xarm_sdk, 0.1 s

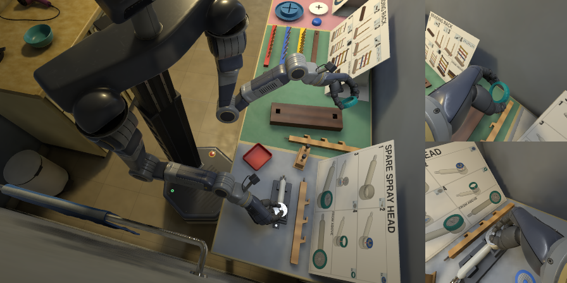R 507 30 61, 35 68 -64, 89 -46 0, 0, tips 16 35 124, 16 57 126, 6 44 69, -10 40 61, -21 40 55. L 437 448 232, 76 -6 -64, -8 -100 0, 52, tips 15 -13 124, 24 -79 125, 7 -80 126, -10 -43 56, -22 -42 51. Base. Camera 531 -224 1009, -37 26 -89, 69 72 -8
right.set_servo_cartesian([506.6, 30.2, 61.3, -179.6, -49.9, 62.5])
right.set_gripper_position(0)
right.move_thumb(16.4, 35.3, 124.4)
right.move_index(16.2, 56.6, 125.8)
right.move_middle(6.2, 43.7, 69.5)
right.move_ring(-9.7, 40.0, 61.5)
right.move_little(-20.8, 39.9, 55.3)
left.set_servo_cartesian([437.2, 447.6, 232.2, -179.9, -49.8, -4.7])
left.set_gripper_position(460)
left.move_thumb(14.7, -12.6, 124.5)
left.move_index(23.6, -79.1, 125.5)
left.move_middle(6.6, -80.0, 125.5)
left.move_ring(-10.2, -42.7, 56.0)
left.move_little(-22.0, -41.9, 50.6)
base.move(0.0, 0.0, 0.0)

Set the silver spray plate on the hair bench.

right.set_servo_cartesian([506.9, 30.1, 60.8, -179.6, -49.9, 62.5])
right.move_thumb(15.4, 42.2, 122.4)
right.move_index(17.3, 49.6, 123.8)
right.move_middle(6.2, 43.7, 66.5)
right.move_ring(-9.8, 40.0, 59.8)
right.move_little(-20.8, 39.8, 53.6)
left.set_servo_cartesian([437.3, 447.5, 232.2, -179.9, -49.8, -4.7])
left.set_gripper_position(330)
left.move_thumb(16.3, -31.5, 122.2)
left.move_index(21.8, -69.2, 124.2)
left.move_middle(6.7, -70.9, 123.1)
left.move_ring(-10.6, -42.2, 55.9)
left.move_little(-21.4, -41.1, 51.0)
base.move(0.1, 0.0, 0.0)
